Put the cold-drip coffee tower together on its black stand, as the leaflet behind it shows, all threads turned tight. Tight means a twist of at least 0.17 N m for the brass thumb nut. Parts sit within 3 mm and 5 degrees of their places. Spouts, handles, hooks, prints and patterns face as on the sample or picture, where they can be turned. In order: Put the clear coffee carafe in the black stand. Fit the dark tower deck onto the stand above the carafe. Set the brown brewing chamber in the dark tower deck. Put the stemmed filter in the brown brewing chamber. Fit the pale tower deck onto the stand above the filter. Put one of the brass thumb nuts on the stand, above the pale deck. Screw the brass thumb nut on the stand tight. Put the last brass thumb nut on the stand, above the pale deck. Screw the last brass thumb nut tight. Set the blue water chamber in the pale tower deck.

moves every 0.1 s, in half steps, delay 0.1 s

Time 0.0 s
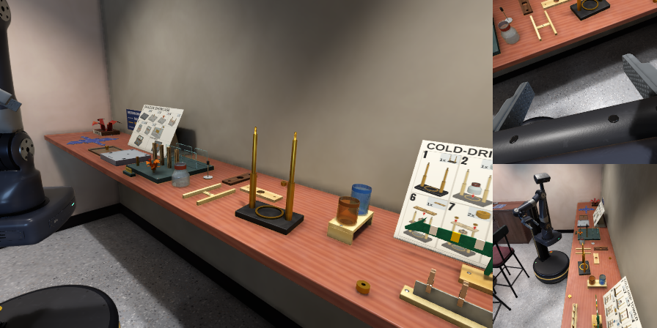C515 R387512382574556537555482419110e329456440

hold
B501498502
B504493506
B508486512
B513478517
B517471523
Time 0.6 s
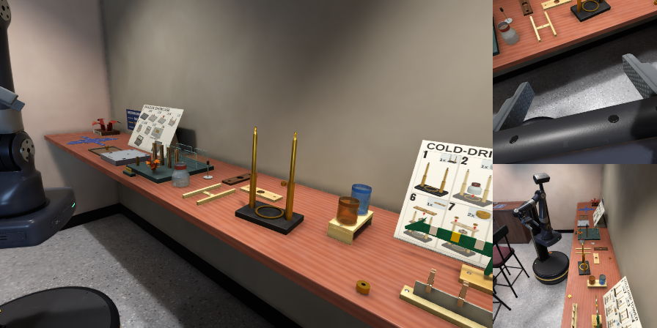C515 R391511380573556539557482420110e331456438

B521465528
B524460534
B528455538
B531450541
B533446545
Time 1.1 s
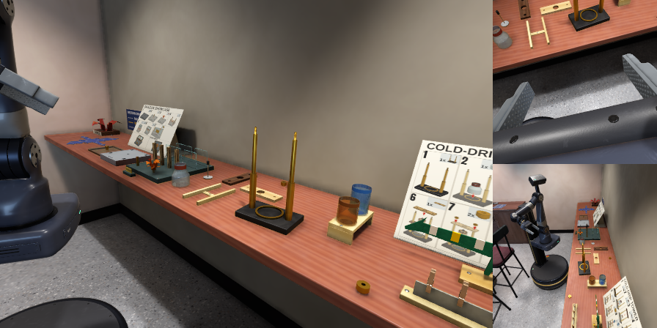C515 R414511372568556548566482427110e347456423

B534444547
B536443548
B538440550
B538440551
B537441550
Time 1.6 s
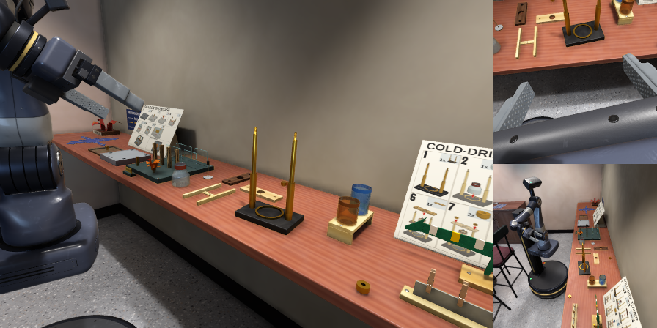C515 R450512365558556559578482441110e374456403

B537442549
B535444547
B533446545
B530450542
B527455537
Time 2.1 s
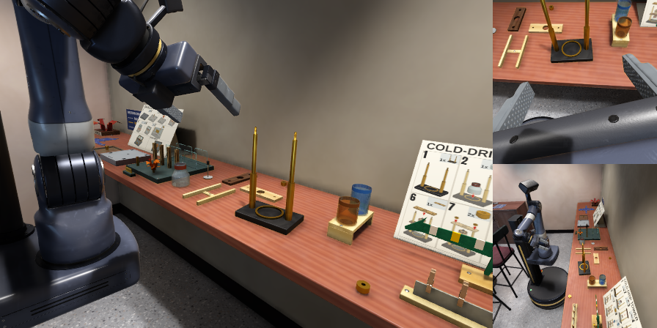C515 R486512365546556569588482456110e404456389

B524460533
B521466528
B517472524
B513479518
B508486512
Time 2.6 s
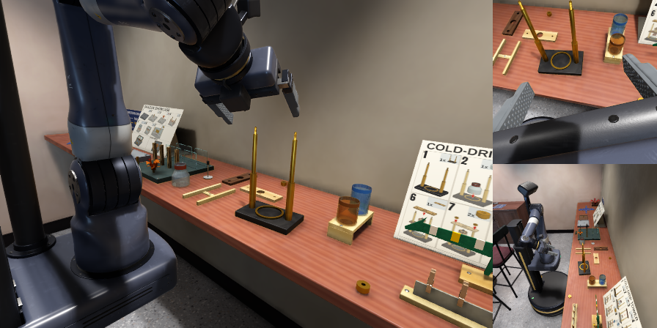C515 R508512368538556573592482466110e425456383

B504492506
hold
hold
hold
hold
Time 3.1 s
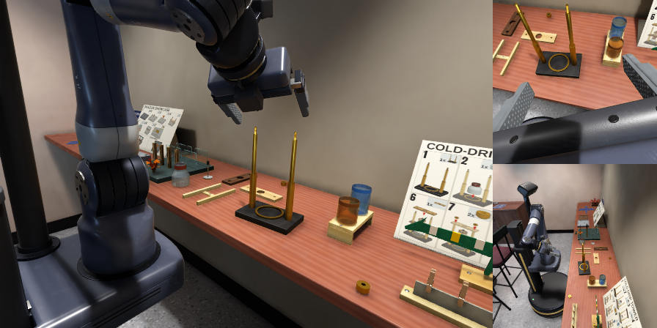C515 R510512369537556574593482467110e429456382

R500500503500498500460
R496504512496494499460
R490512523492486497462
R478522544487470494500
R469530565481456492500
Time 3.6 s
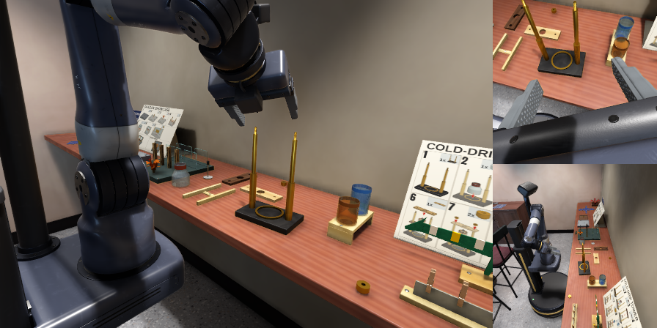C515 R509513373532559574595479475081e429456382

R461536581479444488500
R453542591480434484500
R449544590482430481500
R449542587485428478500
R449542587489426476500
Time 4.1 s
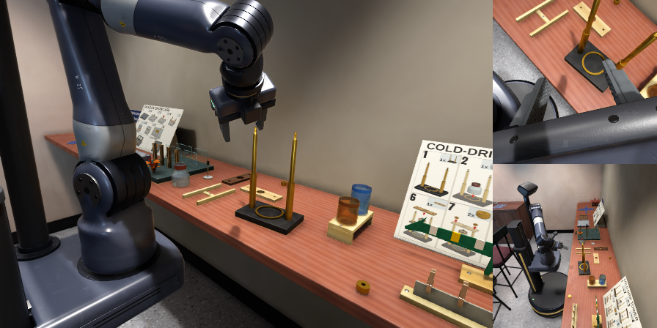C515 R497524395499571571587466535066e423457382

R447542588490426474500
R446542587495426471500
R445540584499426469500
R447540583502424466500
R447540583503424464500
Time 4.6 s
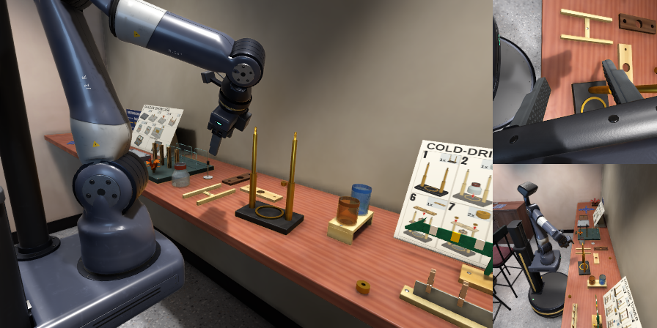C515 R483536419474579556533453582066e421457376

R445540584509428463500
R445540584512428463500
R447538583513430462500
R447536583516432461500
R445536584518434458500
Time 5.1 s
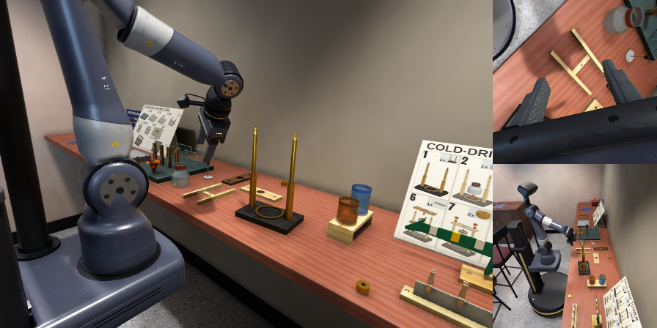C515 R468547442471586542458449575066e426457372

R445538584521434458500
R444536586522434456500
R446534587522438456500
R446532587526440454500
R445530584528442456500
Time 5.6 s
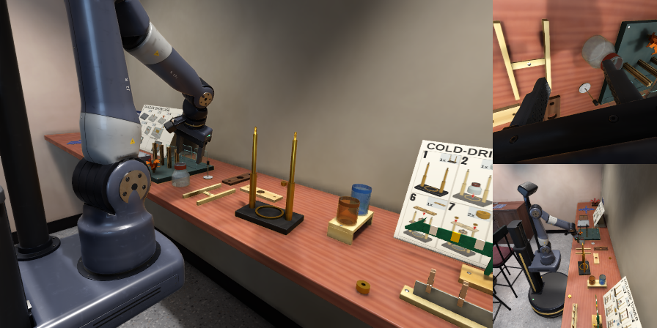C515 R453556465481588543408468525066e434456377

R450526575525450459500
R460520563522460466500
R472512542516472477500
R484506526510484485500
R493502512506494492500
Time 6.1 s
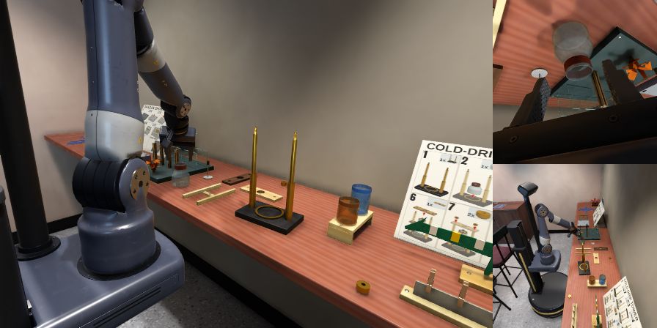C515 R442562482490584553401498484066e436457388

hold
hold
hold
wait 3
R504498498
hold
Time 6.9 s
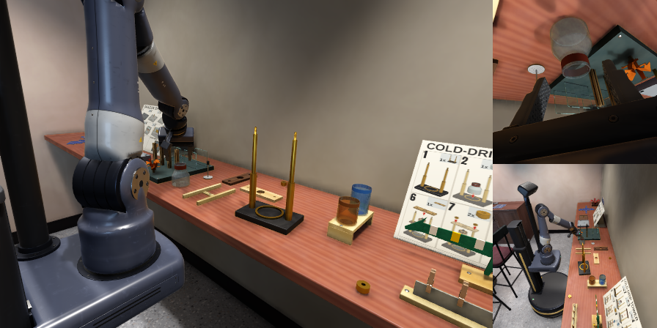C515 R442562483491583554402501483066e436457389

R501500498
hold
hold
R499504507500498500492
R496510517
R496520527
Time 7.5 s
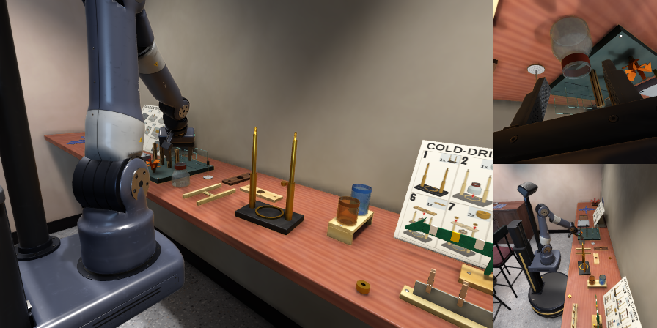C515 R442563484491584554402501482060e436457390

R497528533
R496530530
R497528520
R497522513
R498514509
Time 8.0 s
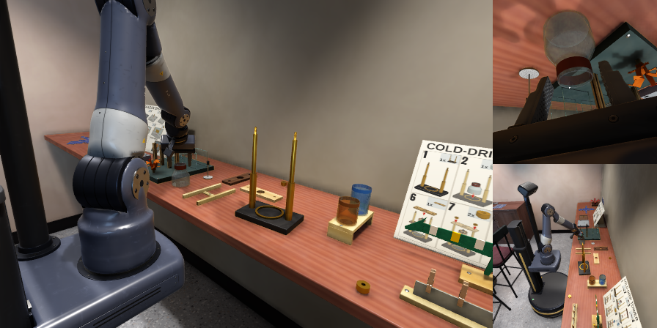C515 R441571491491584554402501482058e438460402

R499506504
hold
hold
R501500498500500500482
hold
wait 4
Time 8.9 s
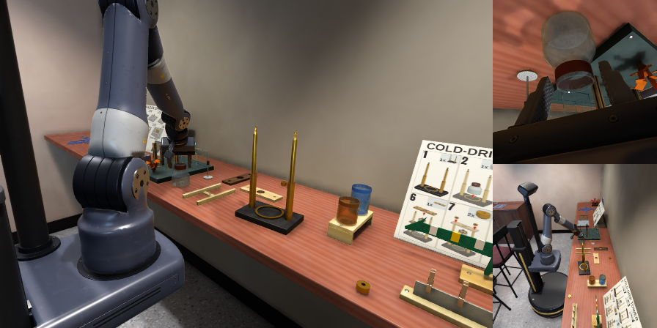C515 R440572493491584554402501482058e438460405

hold
hold
R501498498500500500495
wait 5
R498496499
hold
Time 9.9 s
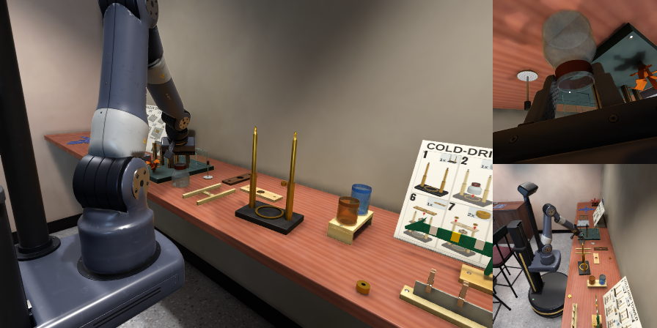C515 R440572493491584554402501482042e438460404

R501498498
hold
R501496498
R500484497
R501470498
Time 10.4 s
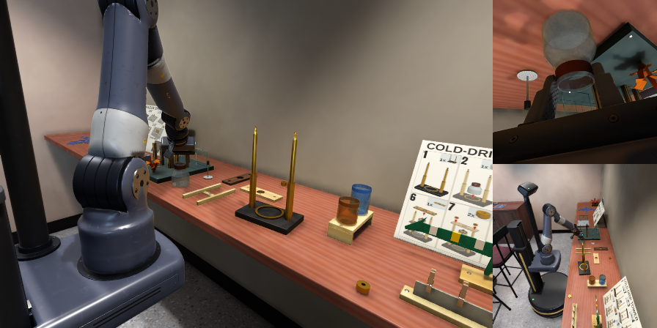C515 R440572493491584554402501482042e438460404

R504452495500502500500
R510440487499504502500
R526436467500514500500
R544440445500522500500
R556448430502528501500
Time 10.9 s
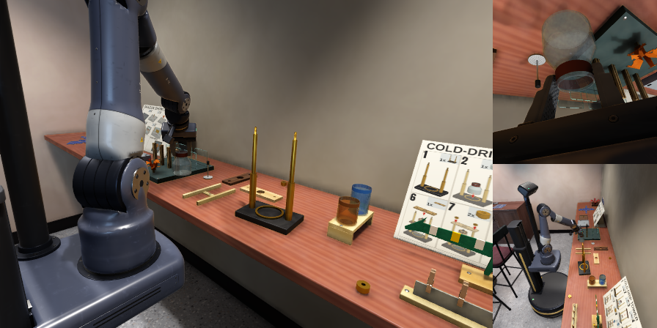C515 R444558488495584554401501489042e436457392

R564458420500528500500
R566466417498528499500
R567470416500528500500
R570478415500528500500
R570486415500528500500
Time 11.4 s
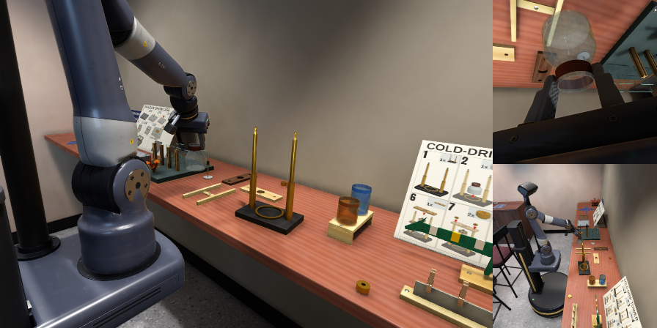C515 R461547466508584554401500515042e431457368

R570496412498528499500
R570504412498528499500
R570510412498528499500
R570516415500526500500
R572522417500526500500
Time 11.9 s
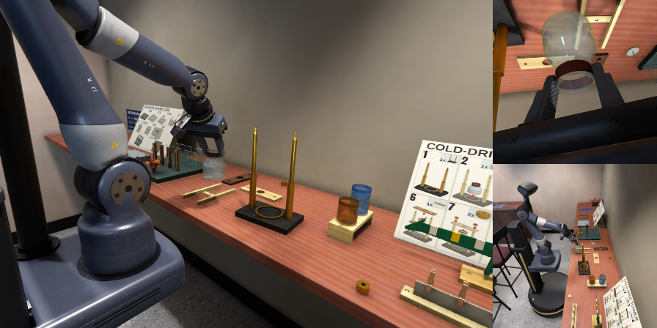C515 R480548443522584550408500539042e418460357

R575528416498528499500
R578528422498528499500
R580528428498528499500
R581528437498524499500
R576526446500520500500
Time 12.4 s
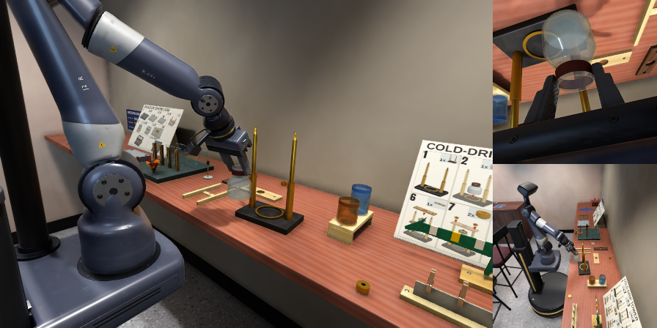C515 R500555422533584543420501561042e414459368

R558518462500512500500
R536512477
R517506491
R505502497500502500500
hold
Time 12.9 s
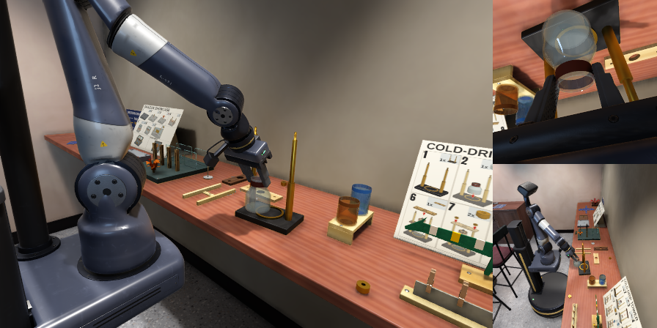C515 R511558415536584540425501566042e425457375

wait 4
R500500500
hold
hold
hold
R507500508
R513502518501500498500
R522504530
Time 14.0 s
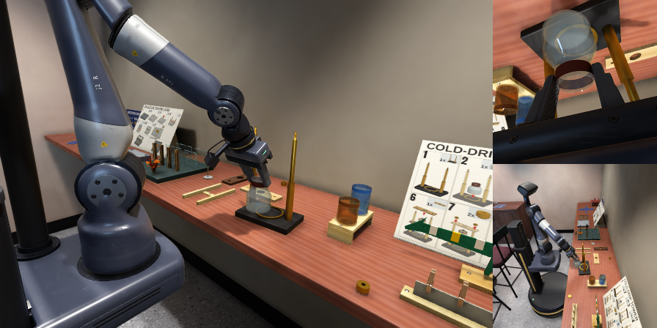C515 R511559416537584540425501567042e426457375

R527504537
R530506539
R528508538
R520510529
R513512518
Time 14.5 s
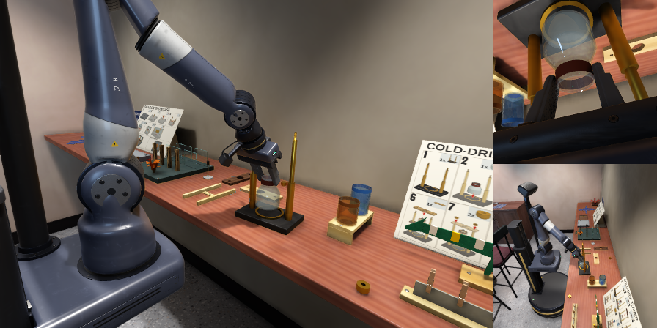C515 R519561426537584540425501566042e437456378

R507516508
R502518501
R500516497
R500514497
R498512499
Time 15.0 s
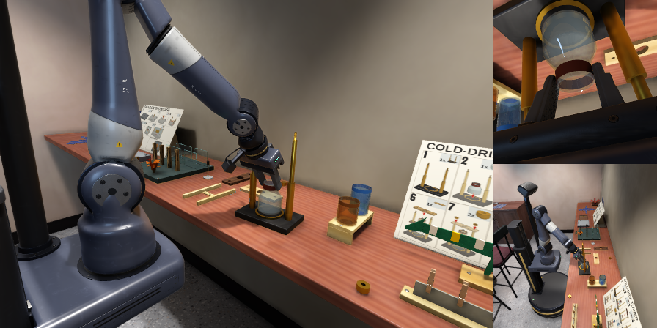C515 R520566427537584541425501566042e443457381

R498510499
R500506500
hold
hold
hold
R500500500500500500513
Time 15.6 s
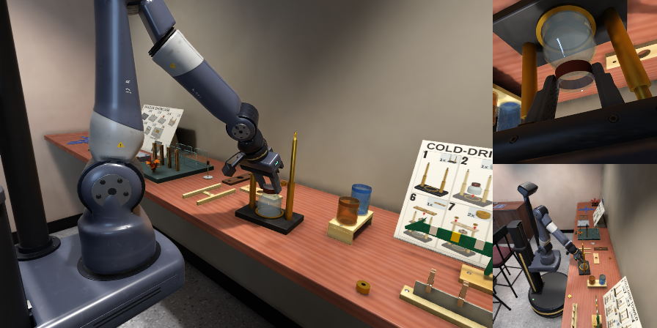C515 R520568427537584541425501566042e445457382

hold
hold
hold
hold
hold
R495488493
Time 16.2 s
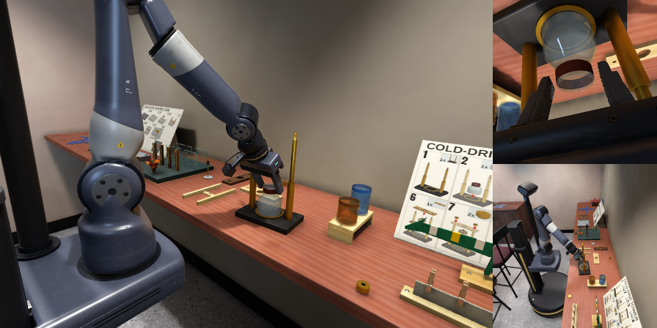C515 R520568427537584541425501566055e445457382

R490476487
R484462482
R480450477
R475438470
R471430469
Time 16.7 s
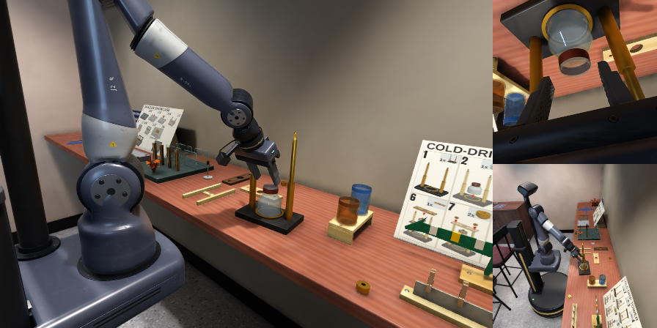C515 R516558423537584541425501567055e435456377

R458440485495500503500
R445460508492500507500
R433484536490500510500
R427500557487500513500
R431508573487500513500
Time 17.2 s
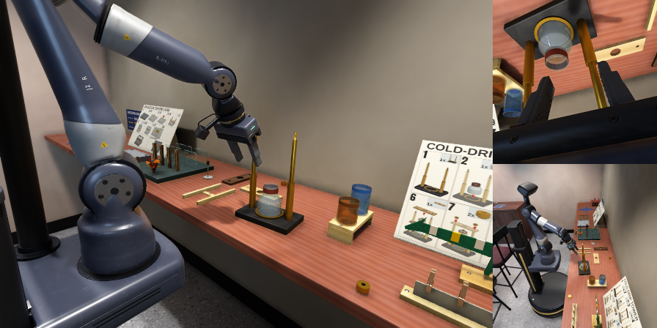C515 R501547425533588535425501567055e416458368

R438512584487500513516
R453514591487500513500
R467516596487500513500
R483518602488500511500
R495520603490500513500
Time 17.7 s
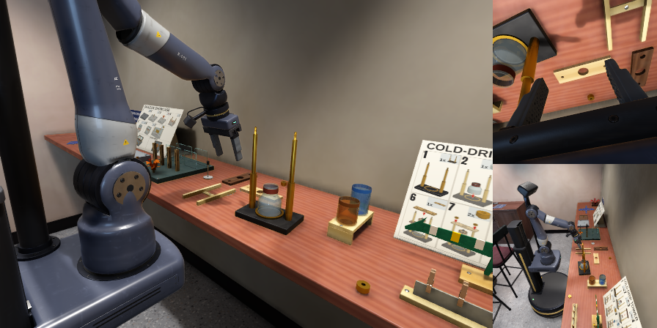C515 R489550449523594523426502567071e430456371

R503520602491500511500
R507520603491500511500
R509520602491500511500
R510520600490500510500
R510522600490500510500
